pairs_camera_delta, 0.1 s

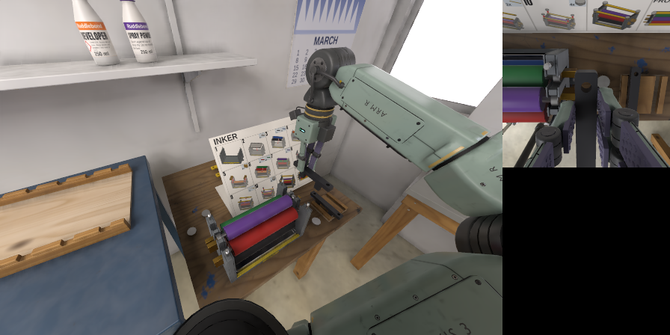R 158 -10 493, 1 77 64, 86 -33 39, 19. Base. Head -15 39. Camera 1356, 0 -77 -64

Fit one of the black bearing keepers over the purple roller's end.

position x=-33 y=+1 z=-16 rotation rx=-0.5 ry=-0.4 rz=+0.2 grip=-19 | base forward=+0 left=+0 turn_left=+0.0
